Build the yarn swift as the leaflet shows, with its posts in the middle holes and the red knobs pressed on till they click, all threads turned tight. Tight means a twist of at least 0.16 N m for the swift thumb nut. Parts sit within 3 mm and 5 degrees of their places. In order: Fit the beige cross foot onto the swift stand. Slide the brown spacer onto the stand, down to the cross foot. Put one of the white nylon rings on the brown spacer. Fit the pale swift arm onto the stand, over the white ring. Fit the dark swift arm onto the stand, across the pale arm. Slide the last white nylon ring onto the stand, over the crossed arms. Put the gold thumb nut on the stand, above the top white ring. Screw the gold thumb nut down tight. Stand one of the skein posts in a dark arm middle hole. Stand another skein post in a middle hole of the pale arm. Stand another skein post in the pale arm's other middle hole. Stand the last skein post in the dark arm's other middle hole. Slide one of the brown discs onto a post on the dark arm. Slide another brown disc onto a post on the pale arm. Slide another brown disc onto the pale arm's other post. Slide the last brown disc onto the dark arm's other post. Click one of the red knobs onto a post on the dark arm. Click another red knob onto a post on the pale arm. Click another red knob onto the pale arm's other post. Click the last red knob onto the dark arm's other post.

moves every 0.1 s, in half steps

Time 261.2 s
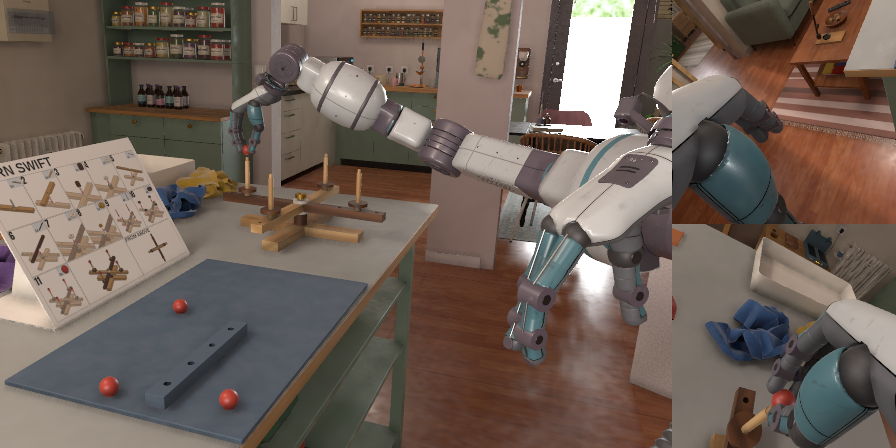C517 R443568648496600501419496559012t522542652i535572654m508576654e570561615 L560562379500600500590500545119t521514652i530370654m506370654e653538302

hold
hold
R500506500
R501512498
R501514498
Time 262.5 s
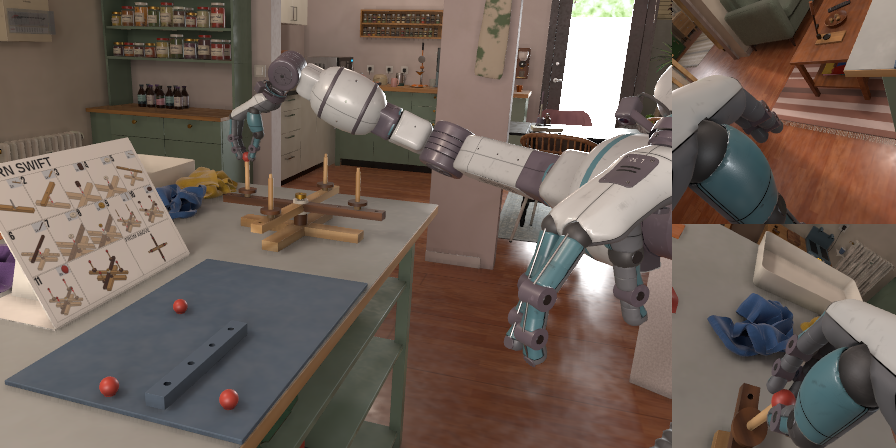C517 R442573648498600500419498559012t522542652i535572654m508576654e571562616 L560562379500600500590500545119t521514652i530370654m506370654e653538302

R486522504497500489500
R488526505498500492500
R494528503498500495500
R498532504498500495500
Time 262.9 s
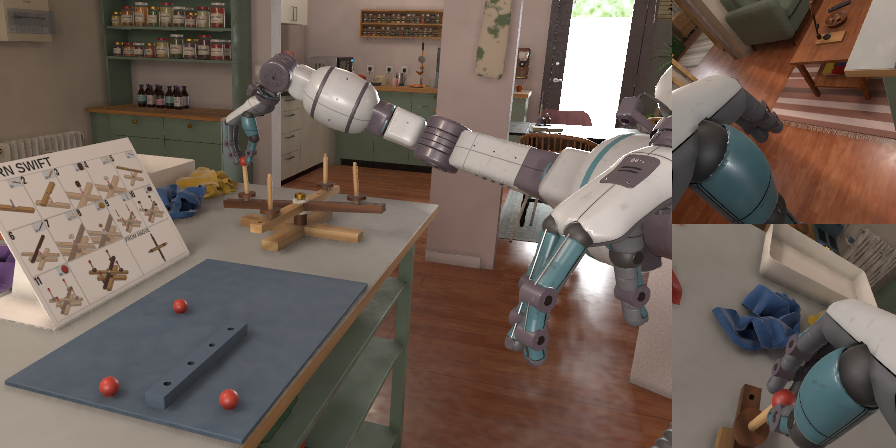C517 R440576648503600498419503558012t522542652i535572654m508576654e567559613 L560562379499600500590501545119t521514652i530370654m506370654e653538302

R500532504
R501524507
R502508505500502500500
R504490505501502503500
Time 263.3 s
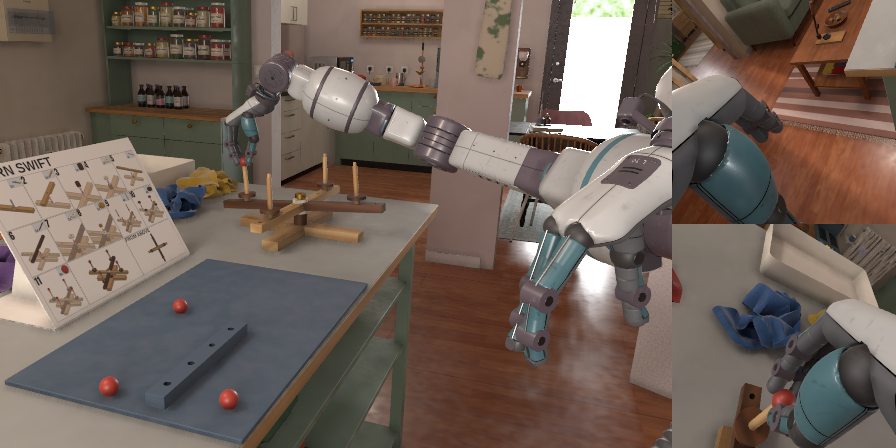C517 R440576649503600499419503559012t522542652i535572654m508576654e566558613 L560562379500600500590500545119t521514652i530370654m506370654e653538302

R512482500504500509500
R518480496506500515500
R516484495
hold
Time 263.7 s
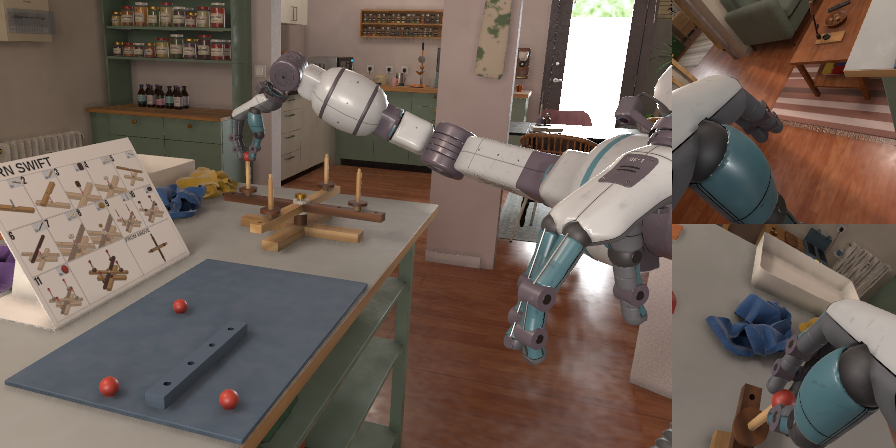C517 R443572648496600502419496559012t522542652i535572654m508576654e572563616 L560562379499600500590501545119t521514652i530370654m506370654e653538302

hold
hold
hold
hold
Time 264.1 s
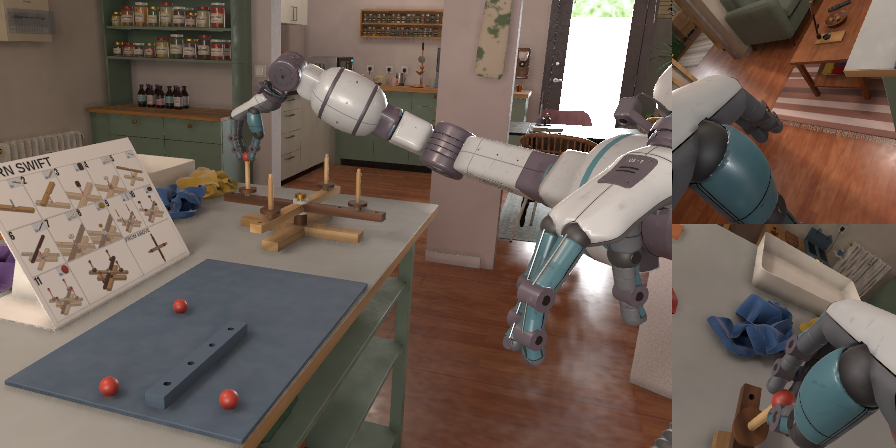C517 R443572648496600501419496559012t522542652i535572654m508576654e571563616 L560562379500600500590500545119t521514652i530370654m506370654e653538302

hold
hold
Rt503529489i496486495m500484493
Rt501513496i498494498m500493497
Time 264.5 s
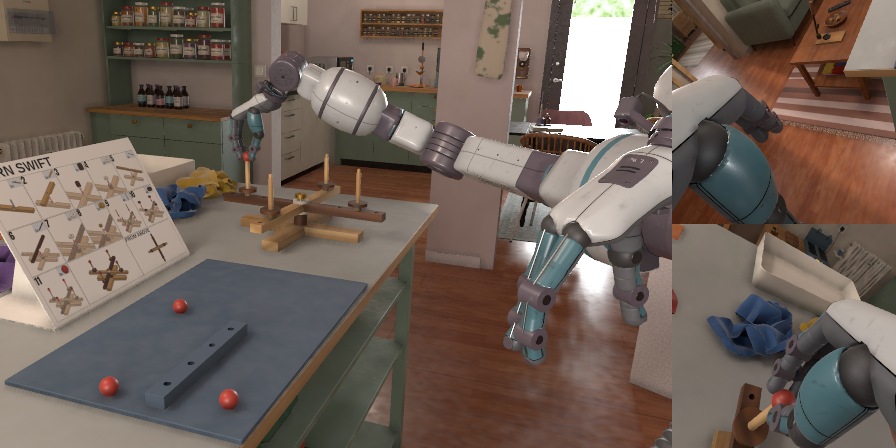C517 R443572648496600501419496559012t522542652i535572654m509576654e571563616 L560562379500600500590500545119t521514652i530370654m506370654e653538302

Rt500499500i500500499m499500500
Ri500501500m499500500
Rm500501500
Rt500500499i500501500
Rt500499500i500502500m500502500
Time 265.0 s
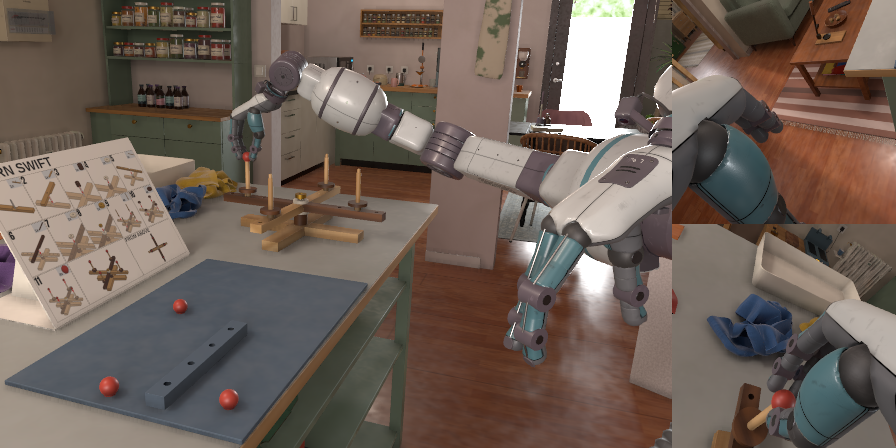C517 R443572648496600501419496559017t522539652i535574654m508578655e571563616 L560562379500600500590500545119t521514652i530370654m506370654e653538302

Rt500494500i500507500m500506499
Rt500490501i500513500m501510499
Rt500491501i499511500m501509500
Rm501504500
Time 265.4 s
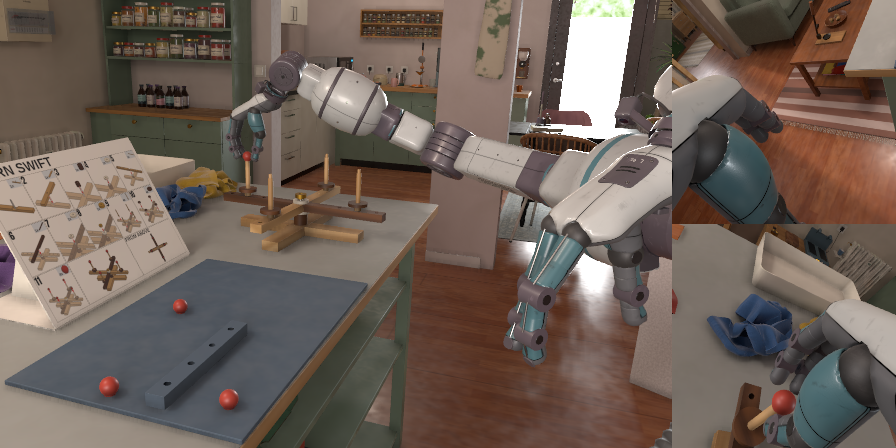C517 R443572648496600501419496559036t522530653i535586654m509587654e571563616 L560562379500600500590500545119t521514652i530370654m506370654e653538302

Ri499501500
Rm500499500
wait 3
R500498500
R498478495
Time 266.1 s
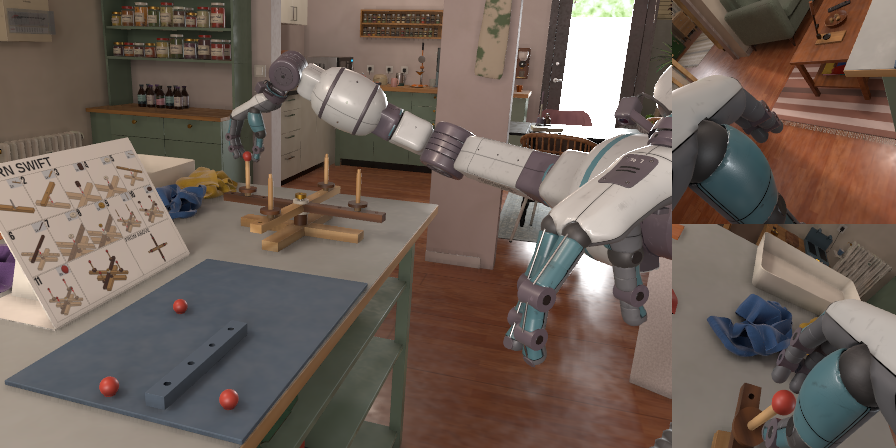C517 R443572648496600501419496559038t522528653i534587654m509587654e571562616 L560562379500600500590500545119t521514652i530370654m506370654e653538302

R500454484t500502500
R497452451t500504500i500496500m500496500
R495472413500498500500t500507499i499497500m500497500
R492498393500496500500t500501500i499500500m500500501
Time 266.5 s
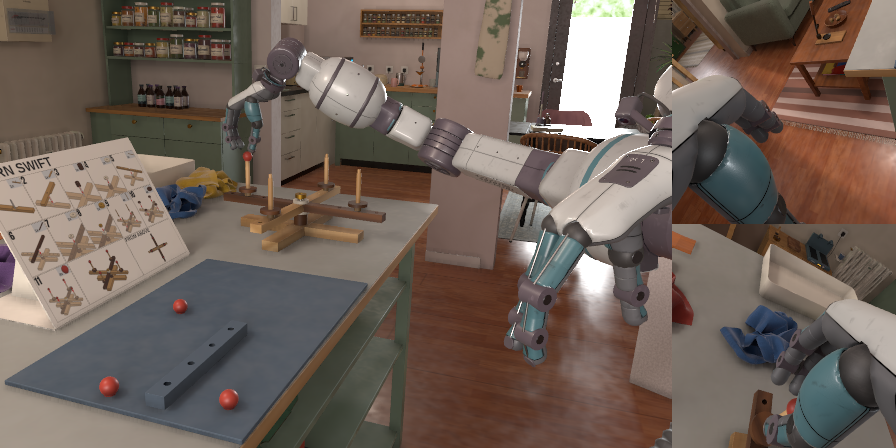C517 R442565636496600501419496558031t522533653i534584654m509584654e570560615 L560562379500600500590500545119t521514652i530370654m506370654e653538302

R494516390500494500500t500501500i500499500m500499500
R494524390499492497500t500508498i500495499m500495498
R495526388499490497500t500499500i501500500m500499500
R493524387498488499500t500498500i500500501m500500501
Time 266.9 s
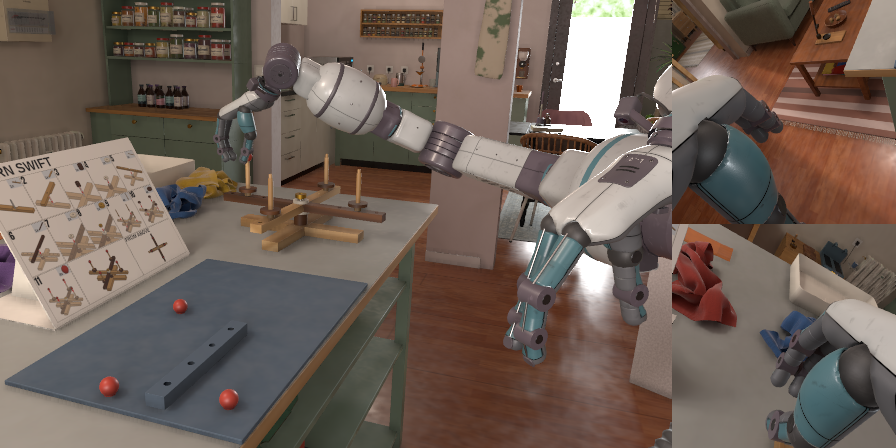C517 R441569613496600502416496553027t522535652i534583654m509583654e570562615 L560562379500600500590500545119t521514652i530370654m506370654e653538302

R493524387498488499500i500501501
R492524389496488498500
R494526390496490498500
R494526390498490499500
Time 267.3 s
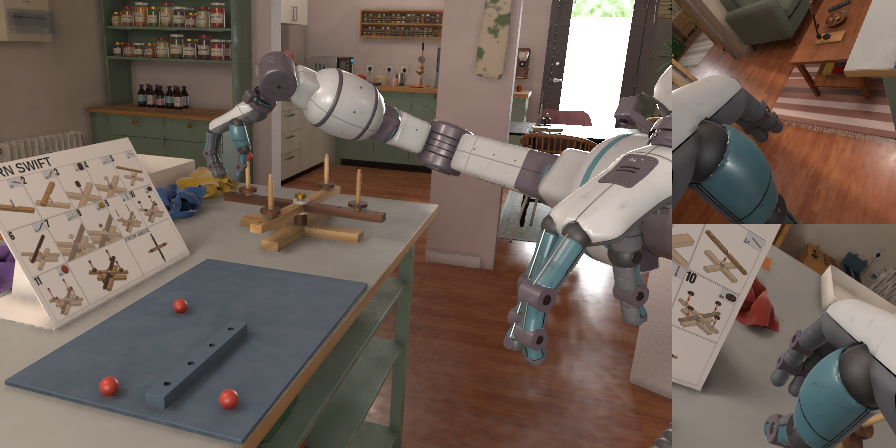C517 R440574591497600501412497547030t522533653i534583655m509583655e568561614 L560562379500600500590500545119t521514652i530370654m506370654e653538302

R495524388498488499500
R495522388498488499500
R494524390498490499500
R494524390498490499500e468484480
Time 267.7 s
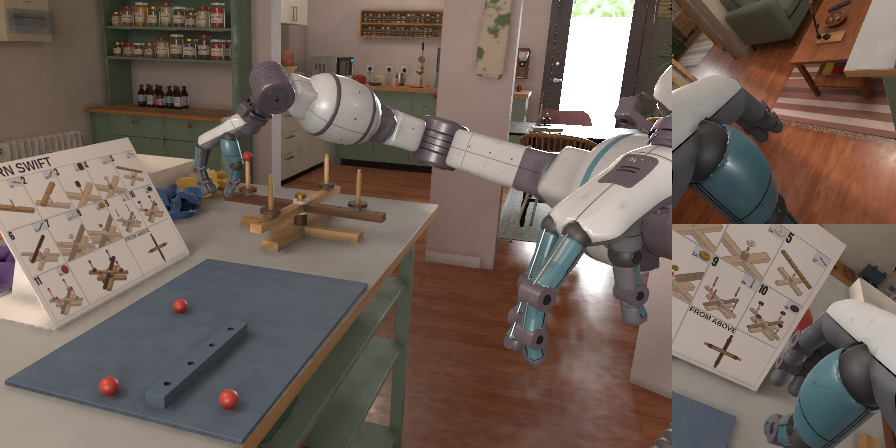C517 R439579568497600500408497540030t522533653i534583655m509583655e564557611 L560562379500600500590500545119t521514652i530370654m506370654e653538302

R494526390499488497500e466484475
R494526390499488497500e462486473
R491522391498490499500e463478468
R492524389498490499500e463480468
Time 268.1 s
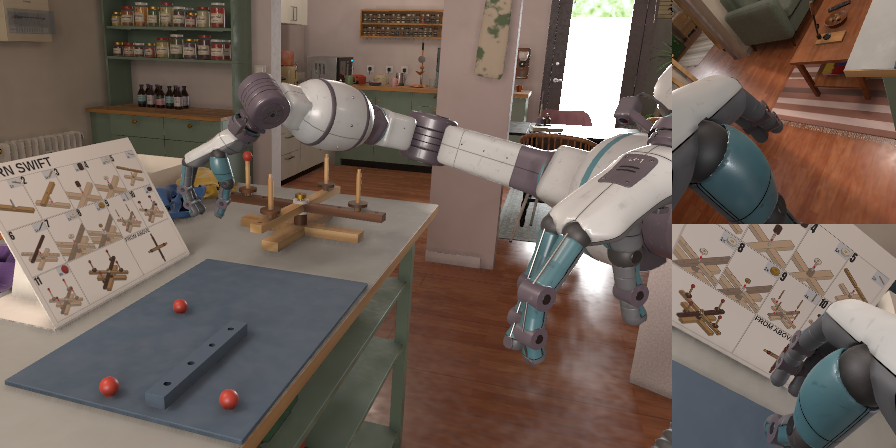C517 R437585545499600500406499533030t522533653i534583655m509583655e556554605 L560562379500600500590500545119t521514652i530370654m506370654e653538302

R494522390498488499500
R494526390500488500500
R494524390500490500500
R494528390498490499500
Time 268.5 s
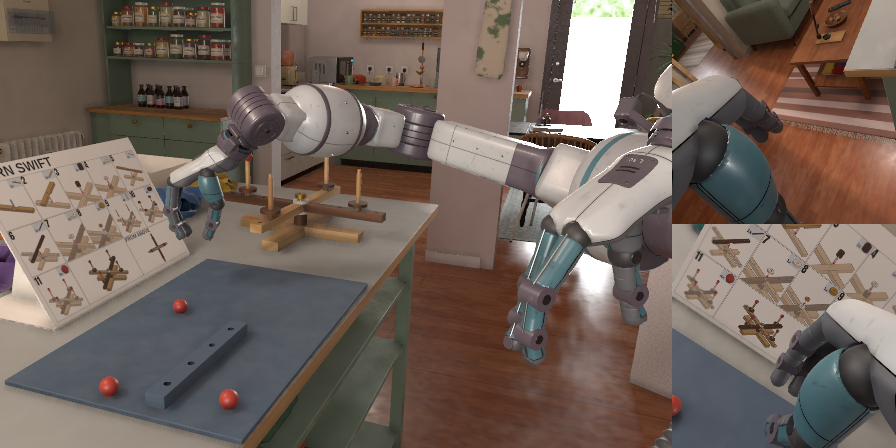C517 R436590522499600500403499526030t522533653i534583655m509583655e547549597 L560562379500600500590500545119t521514652i530370654m506370654e653538302

R495534392498490499500
R495546401500492500500
R496556411500494500500
R496560436e473510470
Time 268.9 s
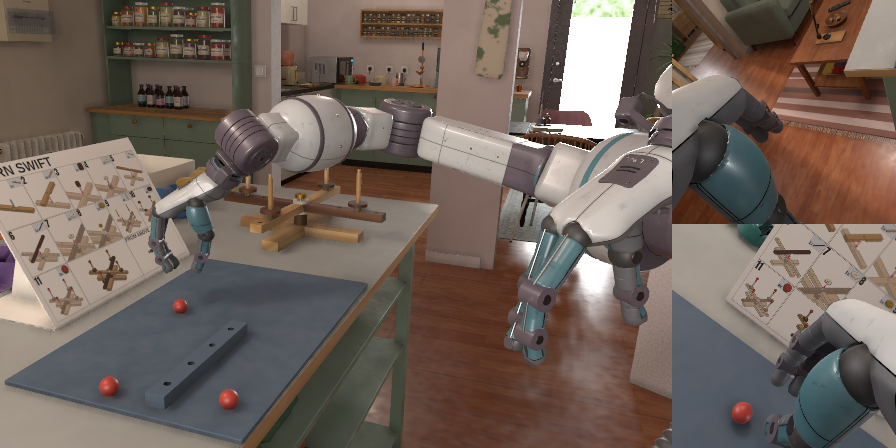C517 R435600503500600500402500521030t522533653i534583655m509583655e539546587 L560562379500600500590500545119t521514652i530370654m506370654e653538302

R497558464497498501500
R500540488
hold
hold
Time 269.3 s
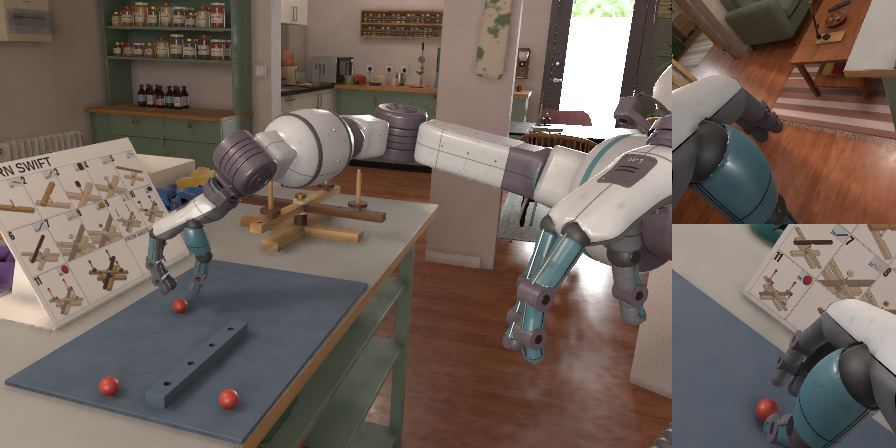C517 R435606500500600499402500520030t522533653i534583655m509583655e536548585 L560562379500600500590500545119t521514652i530370654m506370654e653538302

hold
R497522496
R497544496503498499500t500501501i500497500m500497500
R496550498t500504501i500494500m500494500
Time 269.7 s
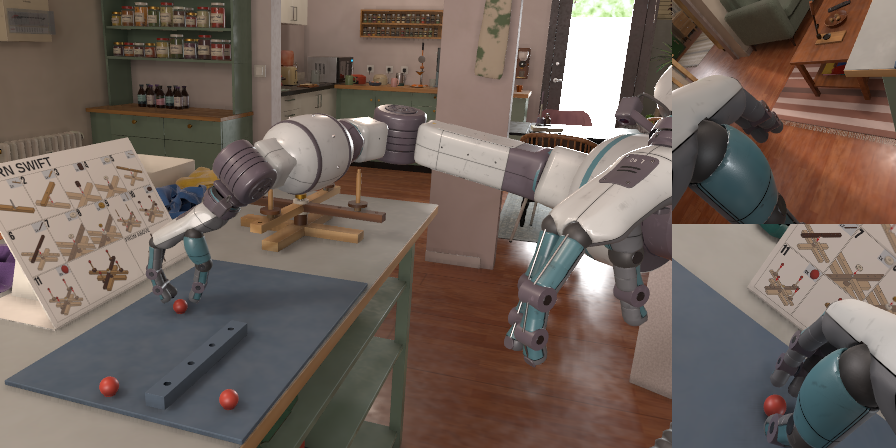C517 R435612500500600500402500519028t522533653i534581655m509582655e536549584 L560562379500600500590500545119t521514652i530370654m506370654e653538302

R498536499t500505500i500494499m500494499
R500518500t500506500i500494500m500494500
Rt500506500i500495500m500494500
Rt499500500i500495500m500500499
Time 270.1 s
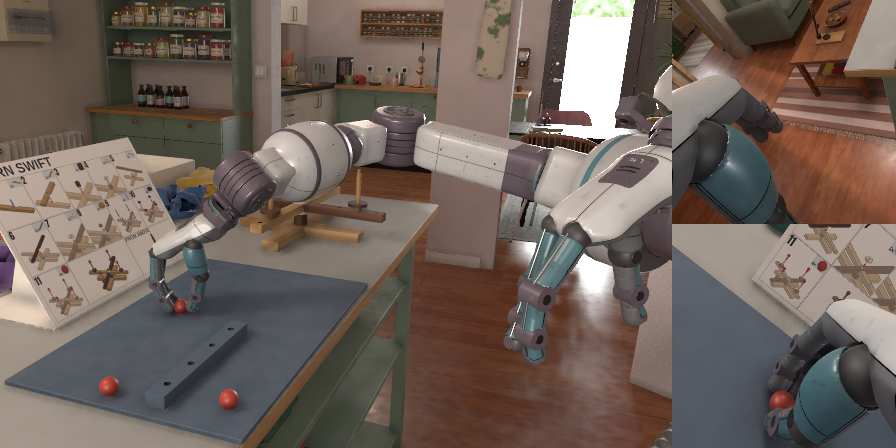C517 R435615499500600500402500519017t522538654i534575655m509576655e535550584 L560562379500600500590500545119t521514652i530370654m506370654e653538302

R500502500t500507498i499497499m500496498
Rt502522492i498491496m499490495
Rt504534487i497486494m499484493
R500498500t503527491i498488496m499487495
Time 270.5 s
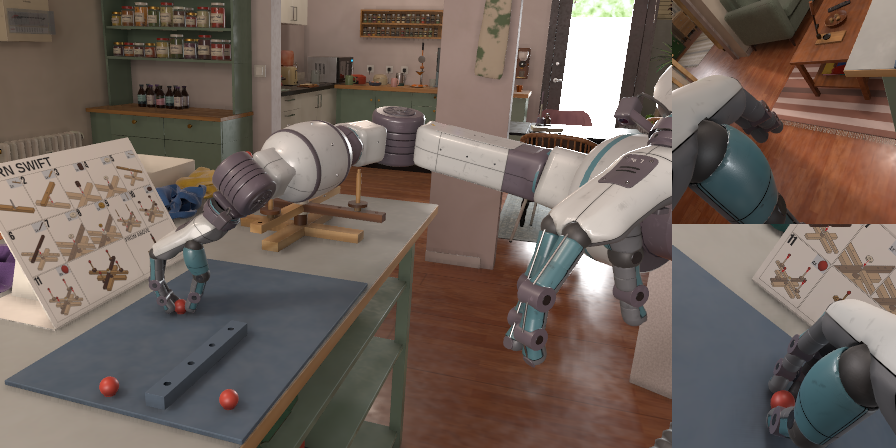C517 R435615499500600500402500519014t522540653i533574654m509575654e535550584 L560562379500600500590500545119t521514652i530370654m506370654e653538302

R500478500i498487496
R500452500
R500418500i498487495
R502398501e504476500
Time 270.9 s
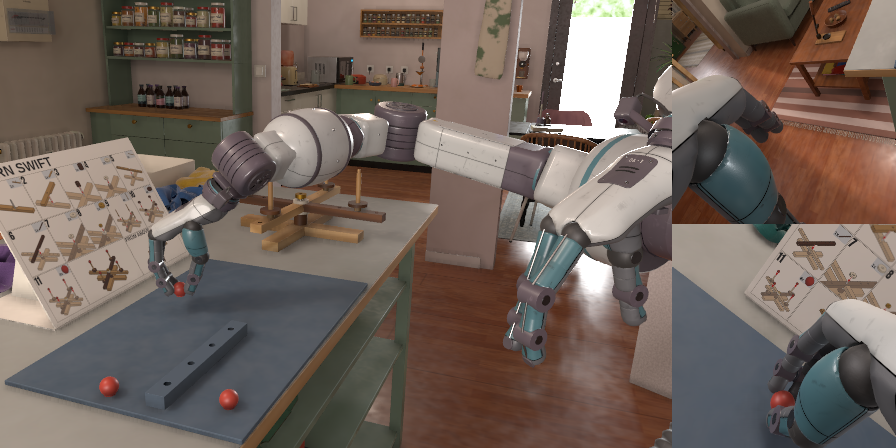C517 R435604500500600500402500519013t522540653i534573654m508575655e536547584 L560562379500600500590500545119t521514652i530370654m506370654e653538302

R503386506500502500500t503527490m499486494e509476505
R507390520e511478508
R515400540500502500500t503530488i497487495m500484492
R521414562500502500500t503534486i497485494m500482491
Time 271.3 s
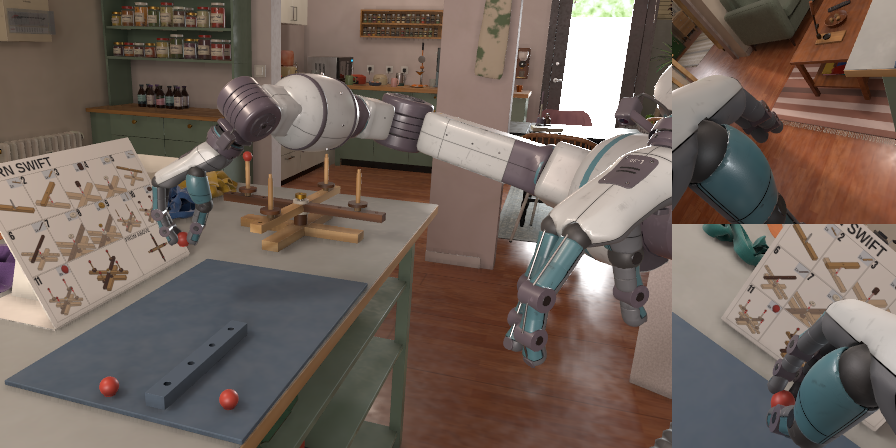C517 R437582505499600500402499520012t522541653i534572654m508575654e539543586 L560562379500600500590500545119t521514652i530370654m506370654e653538302

R528432582500504500500t503533486
R532450595
R536468602t503535485i496484494
R538478605500502500500
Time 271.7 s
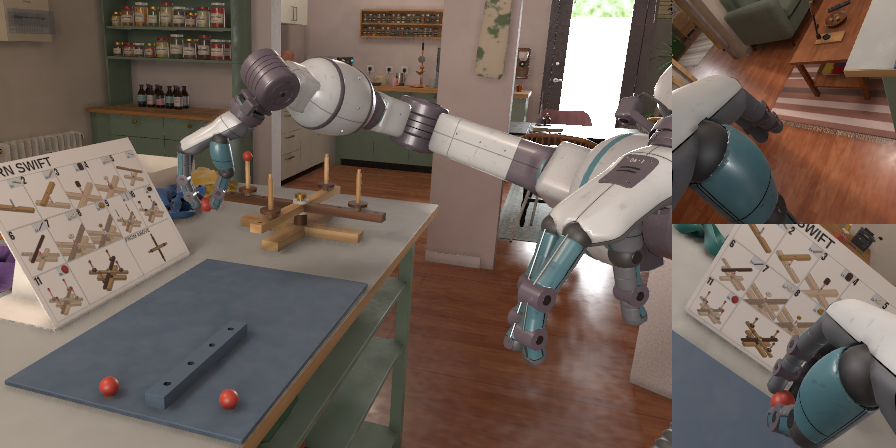C517 R444572524499600500402499522012t522541653i534573654m509575654e549545597 L560562379500600500590500545119t521514652i530370654m506370654e653538302

R537484607500504500500
R537488607
R537490607501502498500
R537490607501504498500
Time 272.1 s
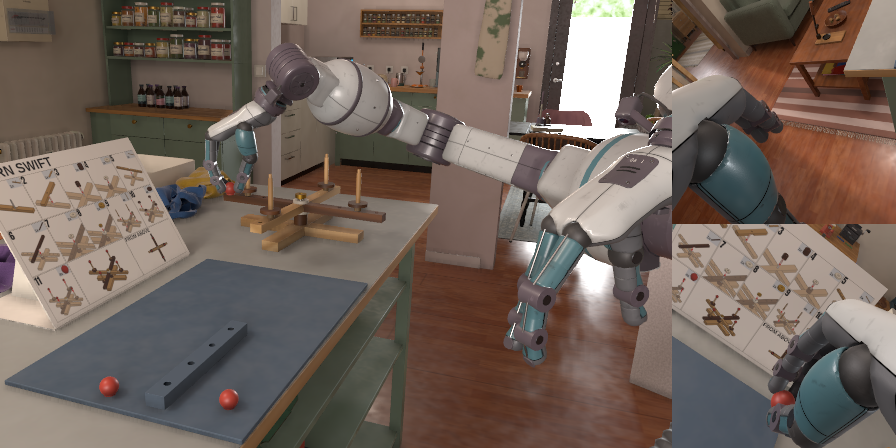C517 R451569546498600500403498524012t522541653i533573654m508575654e561554609 L560562379500600500590500545119t521514652i530370654m506370654e653538302

R537490607
R537490607
R537490607500502500500t502532487i497485494m499483492
R537488607500504500500t502533486m499482491
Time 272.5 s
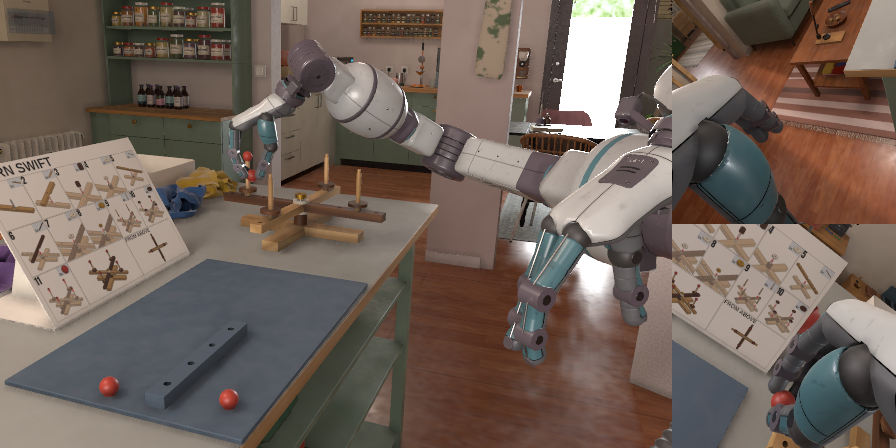C517 R459567568498600499403498526012t522541653i533573654m508575654e572564616 L560562379500600500590500545119t521514652i530370654m506370654e653538302

R537490607t502534485i497483493
R537490607500502500500e545536522
R537490607500504500500
R540490606
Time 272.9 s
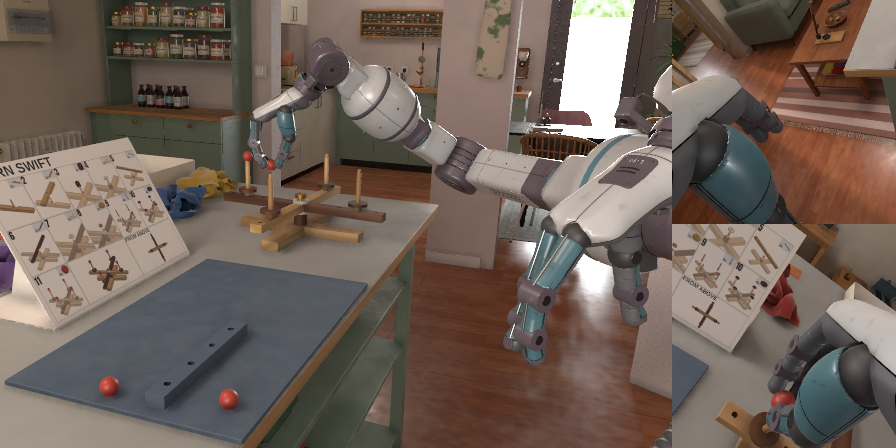C517 R467565590497600499404498528012t522542653i534573654m508575654e582572621 L560562379500600500590500545119t521514652i530370654m506370654e653538302

R538486605
R537488607503502499500
R537490607502504501500
R537490607
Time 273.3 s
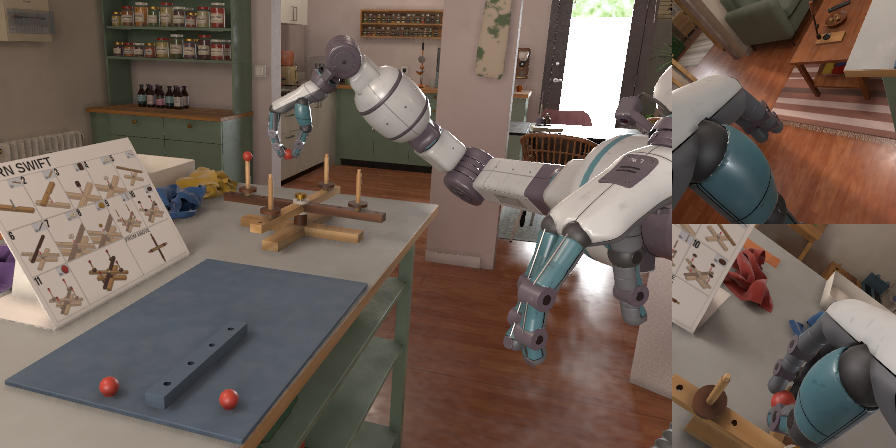C517 R475562612496600499405497530012t522542653i534573654m508575654e589579623 L560562379500600500590500545119t521514652i530370654m506370654e653538302

R537490607500504500500
R537488607
R537488604e516508504
R538490605503504499500e518504505
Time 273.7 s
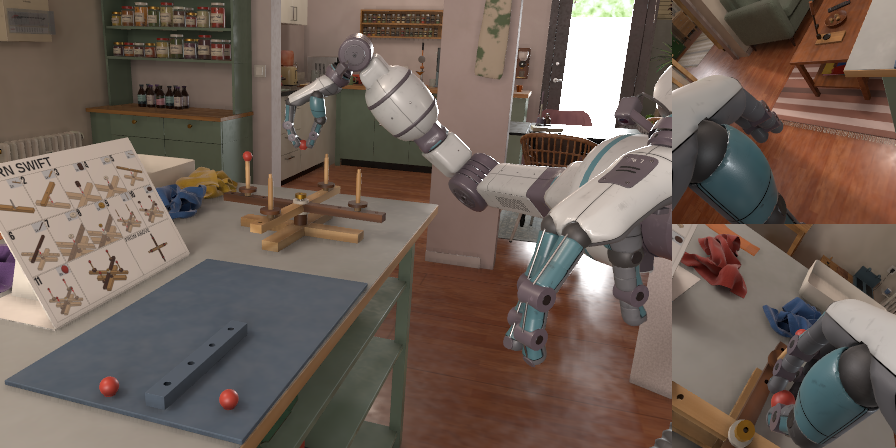C517 R482560634496600499405497531012t522542653i534573654m508575654e593583624 L560562379500600500590500545119t521514652i530370654m506370654e653538302

R537490607
R537492607502504501500
R536496606
R537506604
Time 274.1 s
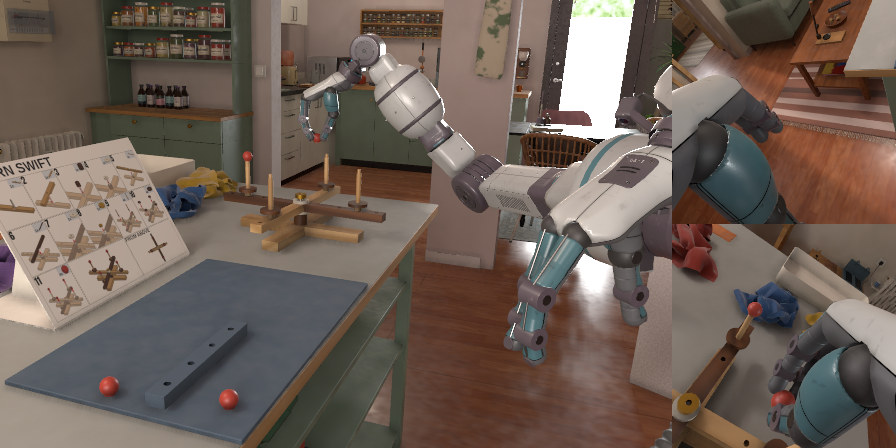C517 R490559656496600499406496533012t522542653i534573654m508575654e594584624 L560562379500600500590500545119t521514652i530370654m506370654e653538302

R532520595
R528536579
R516544550
R508540523t501534486m500481491e525516504
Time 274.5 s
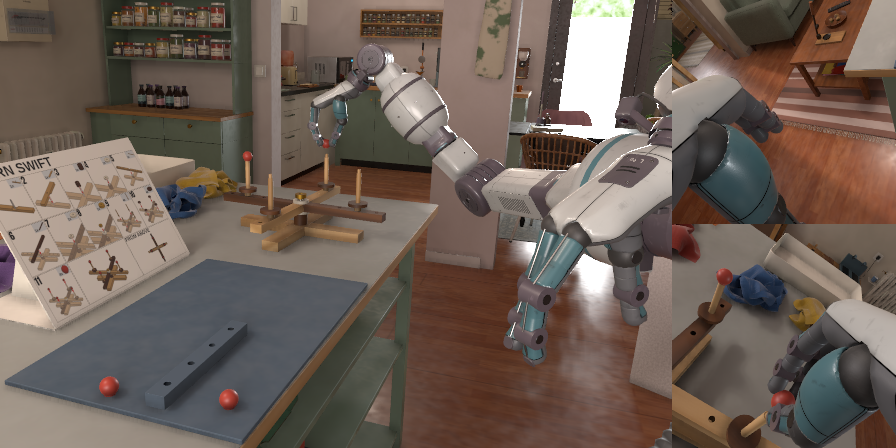C517 R495566670496600500406496533012t522542653i534573654m508575654e597587624 L560562379500600500590500545119t521514652i530370654m506370654e653538302

R500524504t500531487i497485494m500482491e519510503
Rt499525490i498488495m500485493
Rt499523492i498489496m500486494
Rt499524491
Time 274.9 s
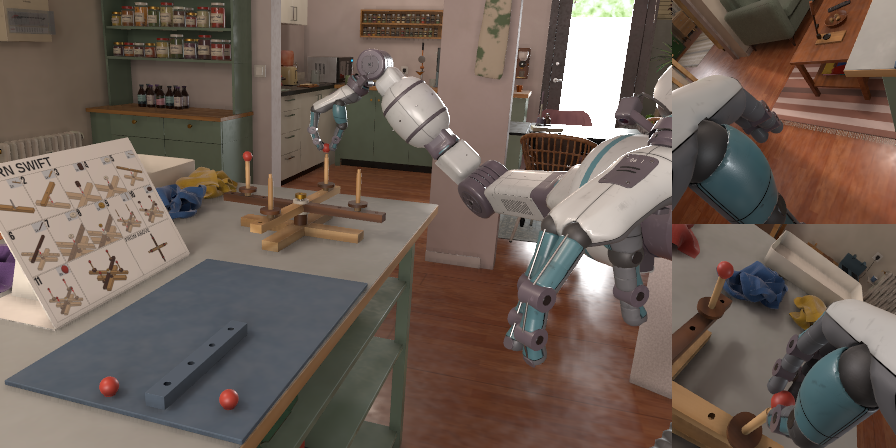C517 R495568670496600500406496533013t521540653i534572654m509575655e599588625 L560562379500600500590500545119t521514652i530370654m506370654e653538302

hold
R500504500
R501506498
R501510498
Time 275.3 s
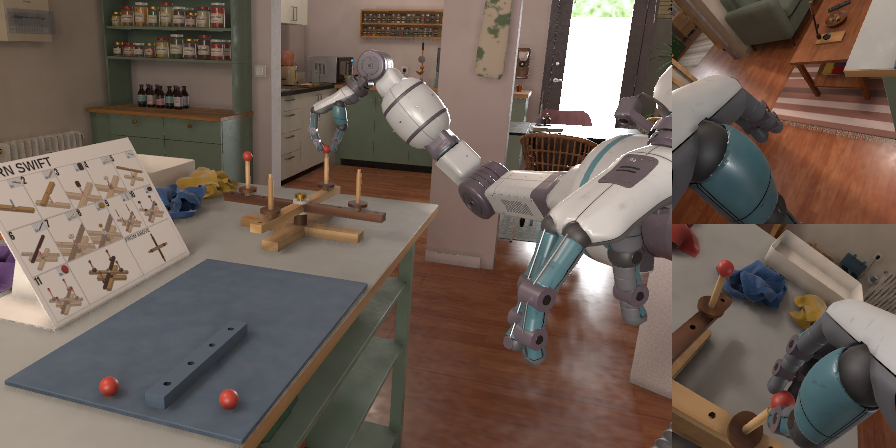C517 R495569670496600500406496533013t521541653i534572654m510576655e599588625 L560562379500600500590500545119t521514652i530370654m506370654e653538302

R500512500
R500514500
R500514500
R500510500
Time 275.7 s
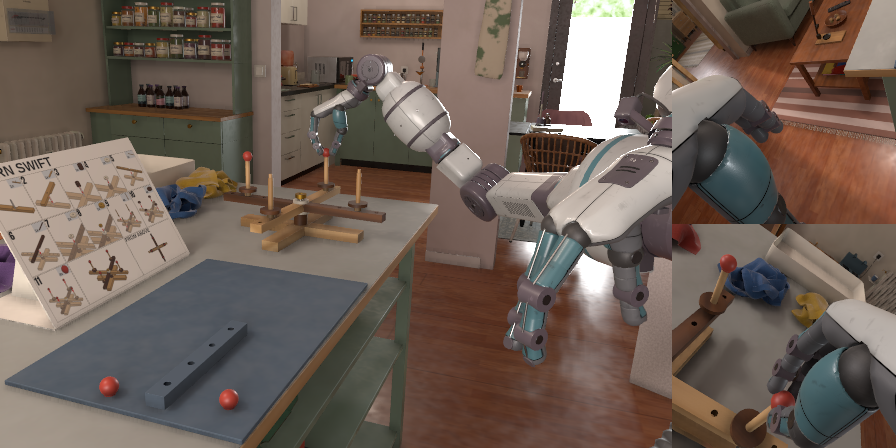C517 R495571670496600500406496533013t521541653i534572654m510576655e601590625 L560562379500600500590500545119t521514652i530370654m506370654e653538302

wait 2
Rt501524491
R502502501
R503508506495500502500
R506514510491500504500
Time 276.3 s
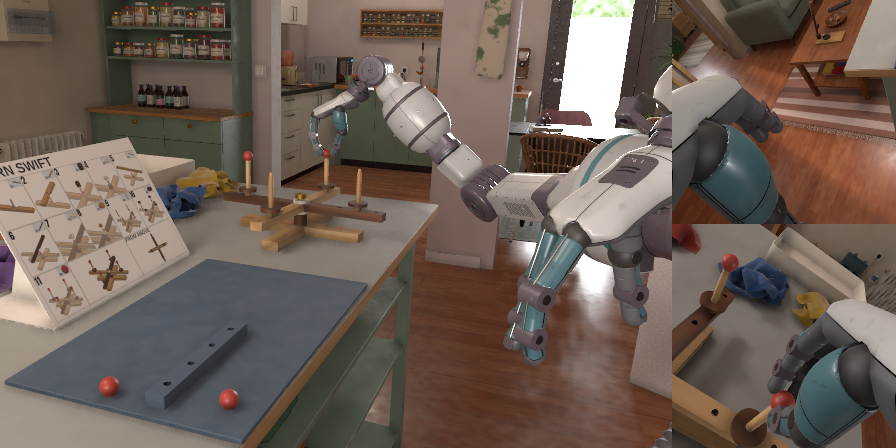C517 R496572670495600499406496533013t521540653i534572654m510576655e601590625 L560562379500600500590500545119t521514652i530370654m506370654e653538302

R505522512489500503500
R503526511491500504500
R501530507494500503500t502526491m498485493
R500536504t502530488i497488495m498483492
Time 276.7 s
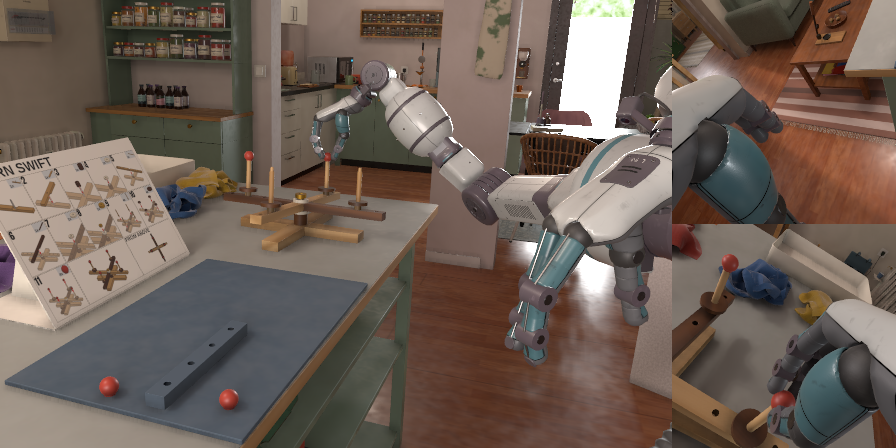C517 R497575672492599493406495534013t521540653i534572654m509575654e602593624 L560562379499600500590501545119t521514652i530370654m506370654e653538302

R499534502496500498500t503533486i496486494m499482491
R498528504t505536485i496485494
R496510503499500497500m499482492
R495494502504500497500
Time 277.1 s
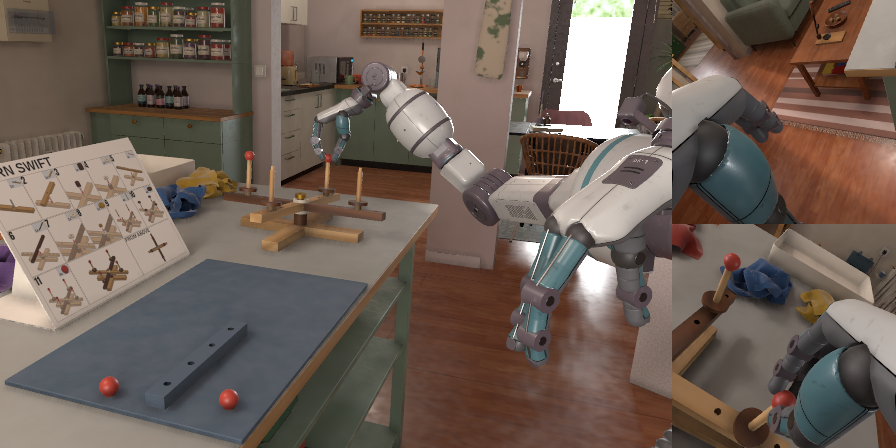C517 R497575672492599492406495534012t521541652i533572654m509575654e602593624 L560562379499600500590501545119t521514652i530370654m506370654e653538302

R493484492509500496500
R491480484515500494500
R494484485512500495500t504532487m501483492
Rt502526490i498488495m501486494
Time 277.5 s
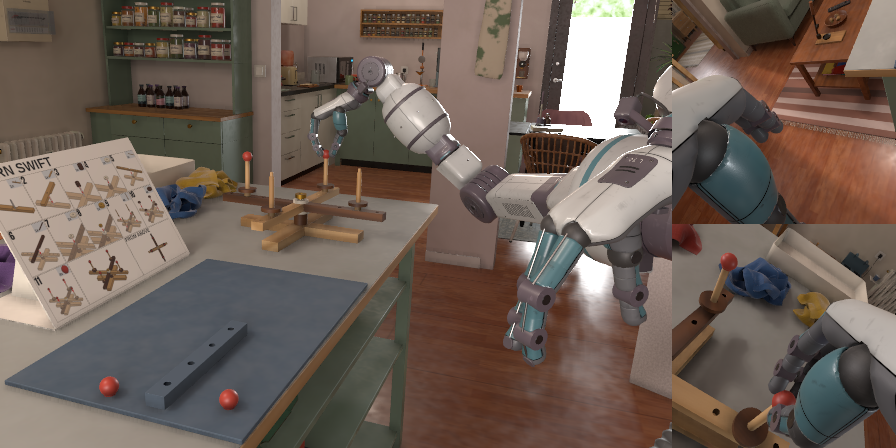C517 R495572670496600500406496533012t522541653i533573654m508575654e600591625 L560562379500600500590500545119t521514652i530370654m506370654e653538302

Rt502524492i498489496m501487495
Rt502524491
hold
hold
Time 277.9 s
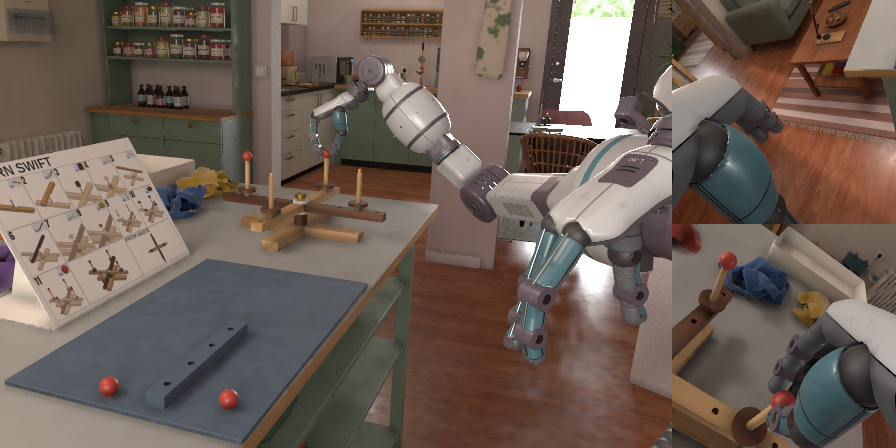C517 R495572670496600500406496533013t522541653i534573654m509576655e601590625 L560562379500600500590500545119t521514652i530370654m506370654e653538302

Rt501516495i499492497m499491496
Rt500504499i500498499m500498499
R500500500t500499500i500501500m500501500
hold
Rt500499500i499501500m500501500
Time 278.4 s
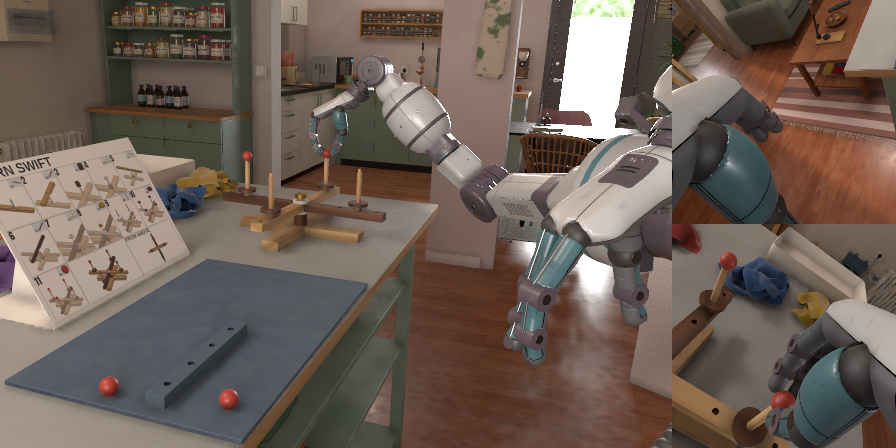C517 R495572670496600500406496533017t522539653i534574654m509578655e600590625 L560562379500600500590500545119t521514652i530370654m506370654e653538302

Ri499501500
Rt500497500i500504500m500503500
Rt500493500i500509500m501507500
Rt500489500i500513500m501511499
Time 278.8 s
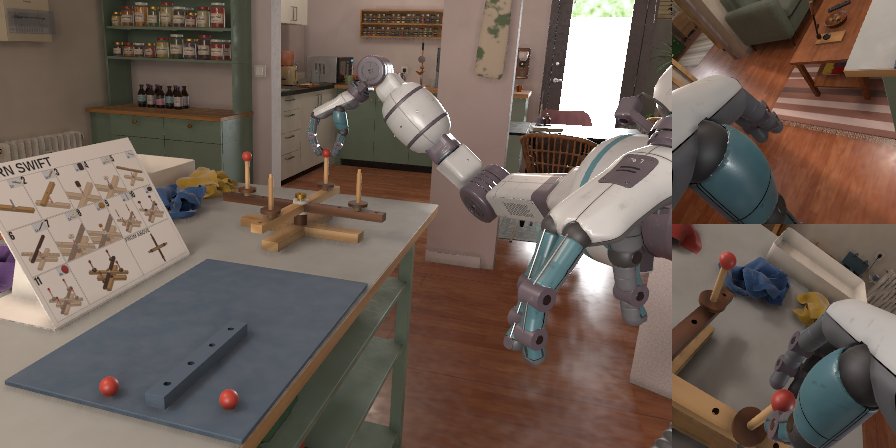C517 R495572670496600500406496533028t522534653i534581654m509583655e600590625 L560562379500600500590500545119t521514652i530370654m506370654e653538302

Rt500493500i500509500m500507499
Rm500503500
hold
hold
Rm500499500
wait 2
R499492497
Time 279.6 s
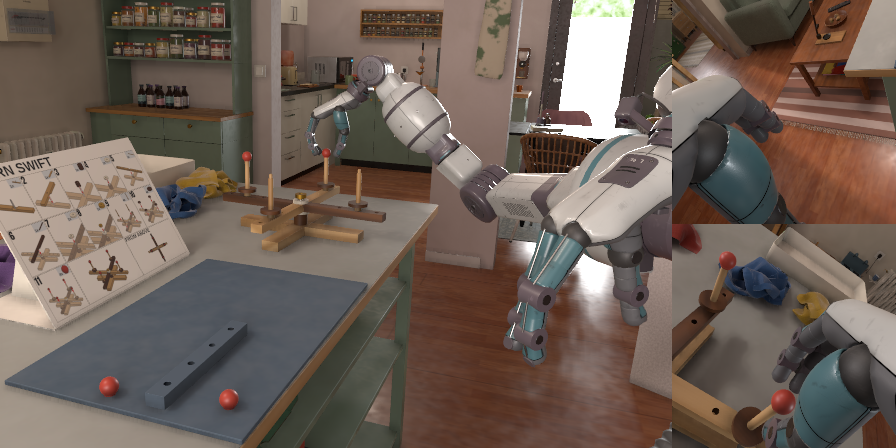C517 R495572670496600500406496533039t522528653i534588654m509587654e600590625 L560562379500600500590500545119t521514652i530370654m506370654e653538302

R499466490
R496446470t500502500i500499500m500498500
R492454432t500504500i500497500m500496500e493486501
R489478398e506502501
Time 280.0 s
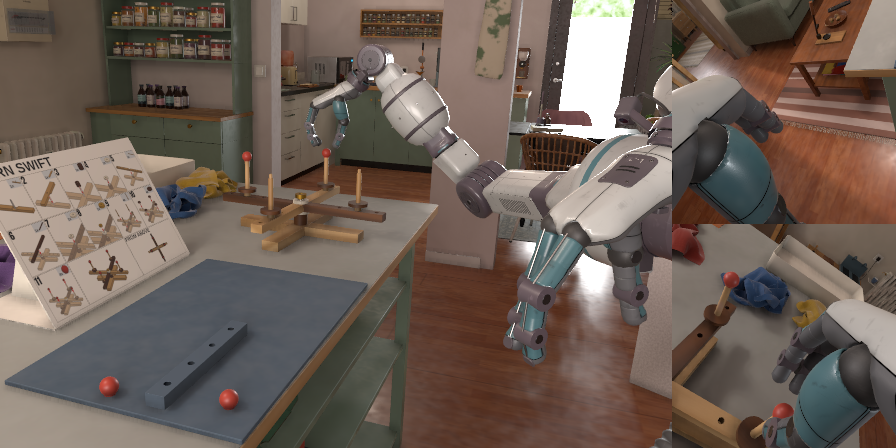C517 R495564663496600500406496533035t522530653i534587654m509585654e598588624 L560562379500600500590500545119t521514652i530370654m506370654e653538302

R488502384t500499500i500500501m500499500e515514501
R488512384500496500500t500507499i499498500m500497499
R488518384498494499500t499500500i500499500m500499500
R486518383498494499500t500503500i500497500m500498500
